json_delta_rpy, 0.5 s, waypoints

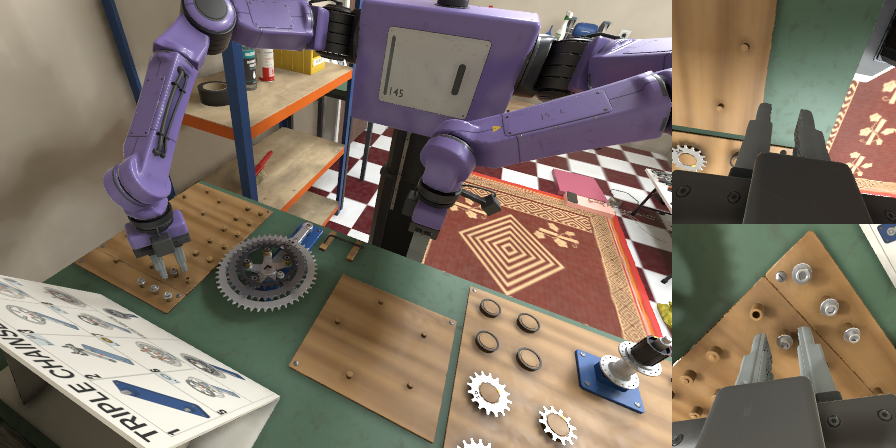R 584 -358 30, 0 0 -100, 86 -51 0, 27. L 373 87 127, 0 0 -100, -100 -1 0, 24. Base. Camera 840 99 546, -70 -28 -65, -43 90 8

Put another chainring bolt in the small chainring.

{"right": {"position": {"x": -0.5, "y": -0.1, "z": 10.9}, "rotation": {"roll": 0.1, "pitch": 0.0, "yaw": 6.0}, "grip": 0.00}, "left": {"position": {"x": -0.1, "y": 0.1, "z": -0.2}}}
